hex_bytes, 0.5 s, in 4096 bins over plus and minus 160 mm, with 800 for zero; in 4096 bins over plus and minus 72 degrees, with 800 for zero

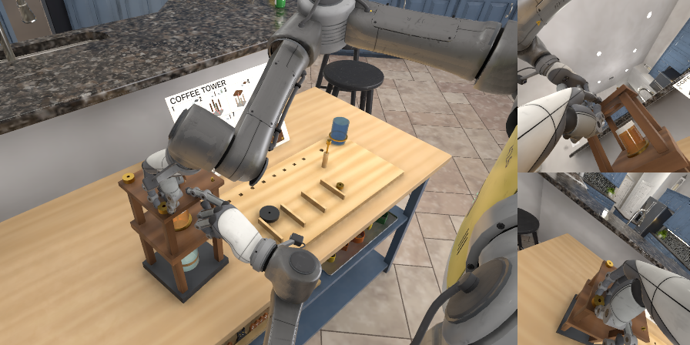R -164 514 502, 0 100 -2, -68 1 73, 10, tips 17 38 133, 29 68 135, 7 61 132, -11 47 60. L -106 585 523, -75 48 45, 42 87 -24, 0, tips 27 -85 102, 30 -119 131, 5 -44 70, -11 -40 63. Base. Camera 836, 2 65 76, 100 -2 0

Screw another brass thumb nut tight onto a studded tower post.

81080380C7FB7FE97CD907F169C88E83A8F084680189D8478008008007F77F57FD800800800FFF80080080080E7FC7F4800800800800800800800800800
